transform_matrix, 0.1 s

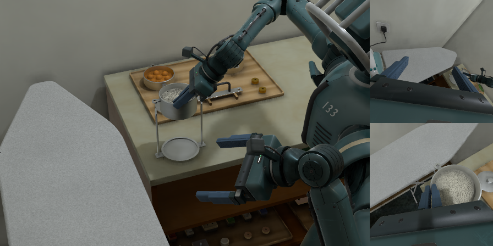R 485 -239 206, 67 6 -74, 7 -100 -1, 5. L 363 312 450, 84 -37 -40, -27 -92 28, 110. Base. Camera 333 1161 1199, 8 -79 -60, -100 -8 -2
right matrix: 0.735 0.074 0.674 0.485 0.047 -0.997 0.058 -0.239 0.676 -0.011 -0.736 0.206; gripper: 0.005
left matrix: 0.468 -0.266 0.843 0.363 0.133 -0.921 -0.365 0.312 0.874 0.283 -0.395 0.450; gripper: 0.110
base: 0.000 0.000 0.000

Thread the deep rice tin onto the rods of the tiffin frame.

right matrix: 0.734 0.074 0.676 0.484 0.050 -0.997 0.055 -0.237 0.678 -0.006 -0.735 0.206; gripper: 0.000
left matrix: 0.467 -0.267 0.843 0.362 0.133 -0.921 -0.365 0.312 0.874 0.283 -0.395 0.450
